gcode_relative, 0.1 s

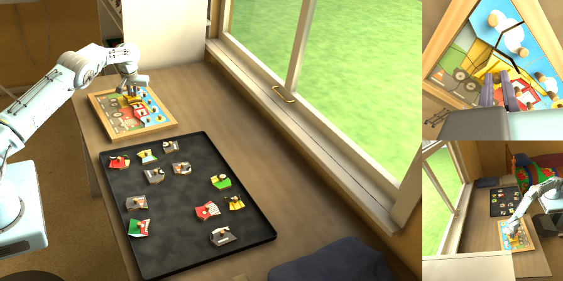R 594 510 816, 7 14 -99, 89 -46 0, 13. Base. Camera 254 -912 1689, 37 70 -61, 91 -41 7

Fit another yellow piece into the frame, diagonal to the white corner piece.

G91 G1 X0.7 Y-0.6 Z-1.3 A0.0 B0.0 C0.0 S9.1
